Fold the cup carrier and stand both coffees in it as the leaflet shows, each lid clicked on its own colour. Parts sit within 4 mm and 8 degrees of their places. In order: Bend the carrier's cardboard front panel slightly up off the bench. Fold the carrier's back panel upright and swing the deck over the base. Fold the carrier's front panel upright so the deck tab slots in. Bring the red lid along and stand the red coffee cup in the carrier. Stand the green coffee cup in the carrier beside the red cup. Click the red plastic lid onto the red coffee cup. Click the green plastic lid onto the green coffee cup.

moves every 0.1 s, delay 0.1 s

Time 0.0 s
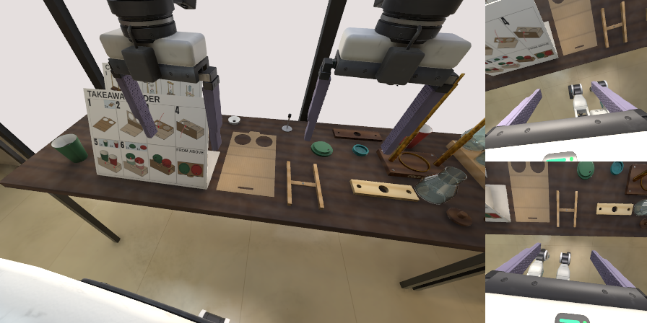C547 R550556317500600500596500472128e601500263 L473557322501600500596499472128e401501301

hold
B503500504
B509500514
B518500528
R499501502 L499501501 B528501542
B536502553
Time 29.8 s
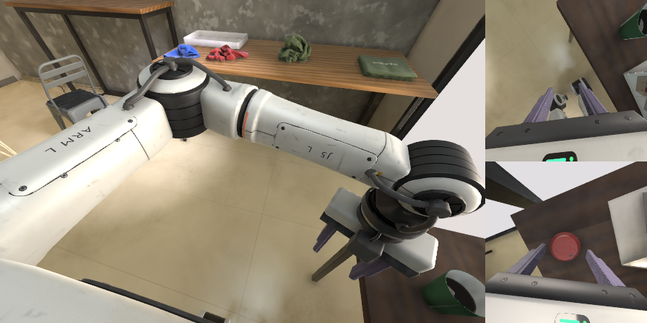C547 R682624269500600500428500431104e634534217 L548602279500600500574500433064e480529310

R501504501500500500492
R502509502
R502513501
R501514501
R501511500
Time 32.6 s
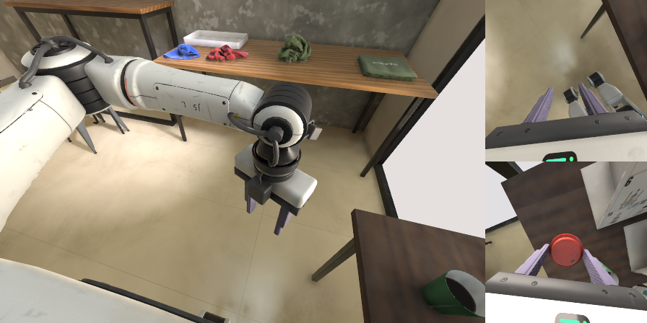C547 R647605273501600501428501431086e633531199 L512597300501600500574499433064e438527320

R446485505e499495504
R445486504e500492508
R445486504e501492511
R446487504e500490516
R446488505
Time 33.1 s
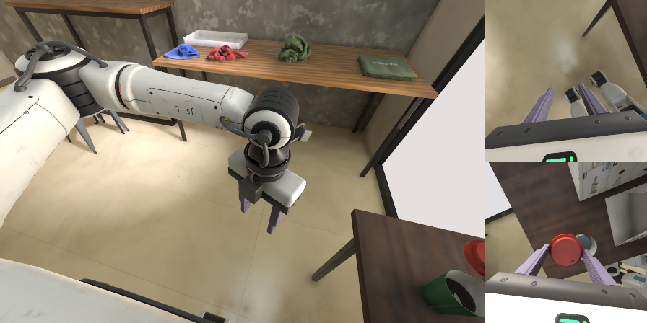C547 R618597276501600500428501431086e633528203 L510598301500600500574500432064e438528320

R445487505 L500500500
R446488504
R448489504
R451490504
R462493503e493484526
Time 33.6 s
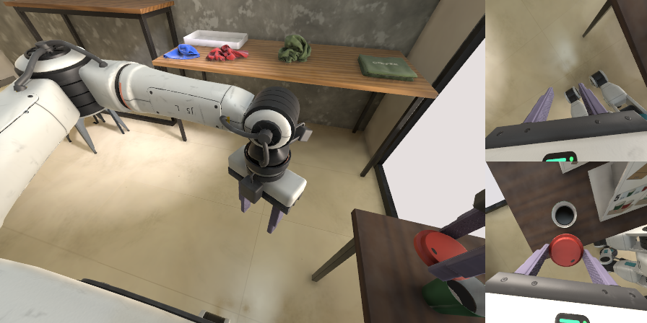C547 R589590279501600500428501431086e632519219 L510598301500600500574500433064e438527320

R475495502
R488497502
R496499501
hold
hold
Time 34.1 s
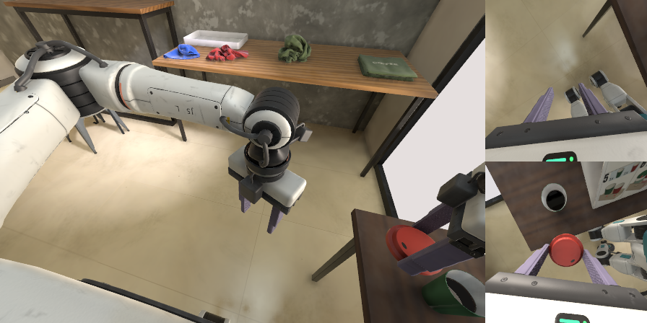C547 R580588280500600500428500431086e630516224 L510598301500600500574500433064e438527320

hold
B496500496
B490500490
B483500482
B477501475
R501500499 B471501468
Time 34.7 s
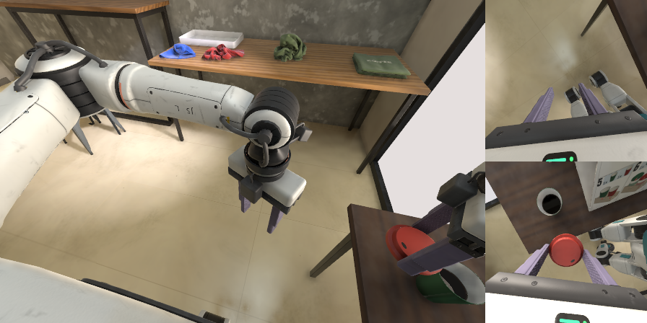C547 R580588280500600500428500431086e630516221 L510598301500600500574500433064e439527320

B465501461
L501500499 B458501454
B453502448
B448503443
B444504439
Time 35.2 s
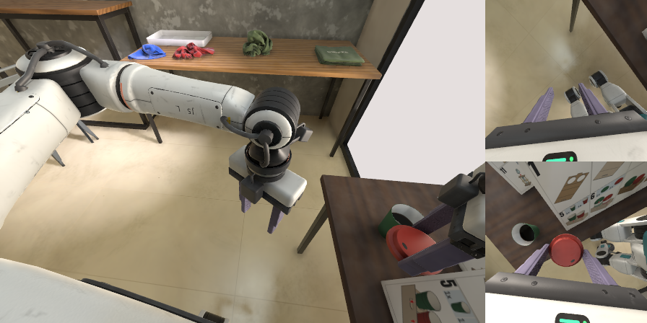C547 R580588280500600500428500431086e630516218 L510598301500600500574500433064e440527319

R500500499 B440504434
B437504430
B433504426
B431505424
L500499500 B429505422
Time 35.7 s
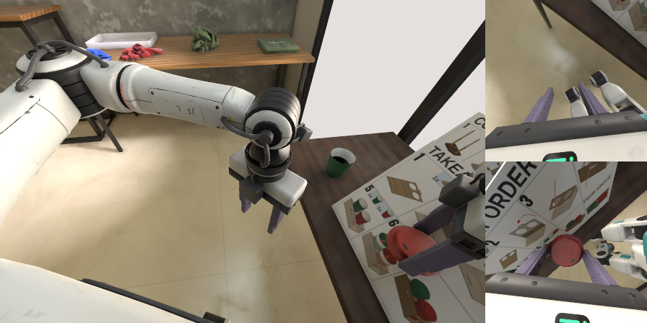C547 R580588279500600500428500430086e629516216 L510598301500600500574500433064e440527318

B428505421
L500500500 B428505420
B428506421
B429506422
B430505423
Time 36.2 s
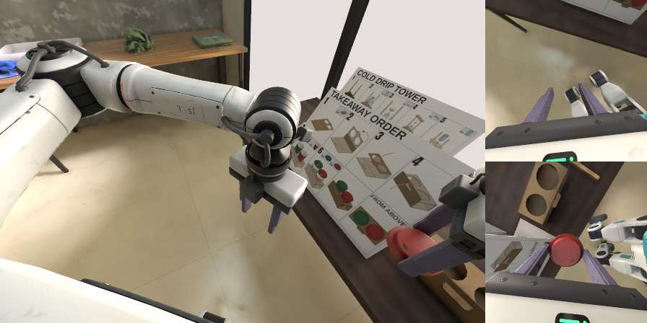C547 R580588279500600500428500430086e629516216 L511598301500600500574500433064e440527318

B433505425
R500500500499501500500 B435504428
B438504432
B442503436
B447503441
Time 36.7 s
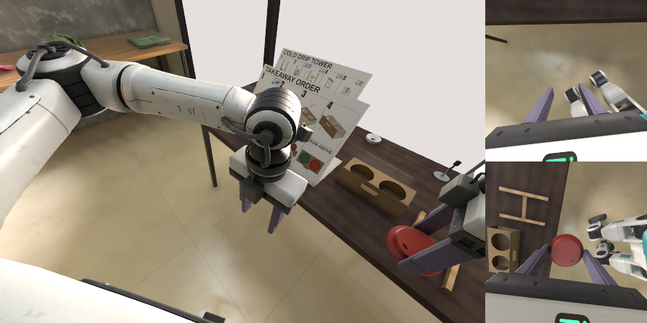C547 R580588279500600500427499431086e630516218 L511598301500600500574500433064e440527319

B451503446
B456502452
B462501458
R500500501 B468501464
B474501471
